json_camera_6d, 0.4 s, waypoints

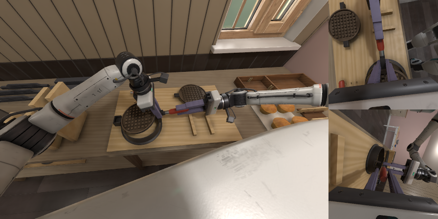R 68 3 502, -97 19 14, -22 -48 -85, 34. L -25 19 510, 28 55 79, 8 81 -59, 18. Base. Head -19 54. Camera 534, 0 -59 -81
{"right": {"position": [0.068, 0.003, 0.502], "rotation": [0.098, 0.855, -0.510, -0.220, -0.481, -0.849], "gripper": 0.034}, "left": {"position": [-0.025, 0.019, 0.510], "rotation": [0.955, -0.230, -0.185, 0.080, 0.805, -0.587], "gripper": 0.018}, "base": [0.000, 0.000, 0.000], "head": [-0.330, 0.943]}

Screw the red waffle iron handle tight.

{"right": {"position": [0.069, 0.003, 0.502], "rotation": [0.234, 0.884, 0.404, -0.047, 0.425, -0.904], "gripper": 0.034}, "left": {"position": [-0.025, 0.018, 0.508], "rotation": [0.952, -0.238, -0.191, 0.083, 0.803, -0.590], "gripper": 0.000}, "base": [0.000, 0.000, 0.000], "head": [-0.330, 0.943]}
